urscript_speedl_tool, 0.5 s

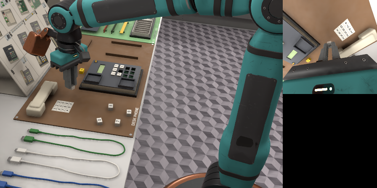R -176 586 883, 0 100 0, -58 0 -81, 13. Camera 635, 5 57 82, 100 -8 0

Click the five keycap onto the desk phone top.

speedl(in_tool([0.039, -0.128, -0.034, 0.00, 0.00, -1.36]), a=5)
rq_move(255)
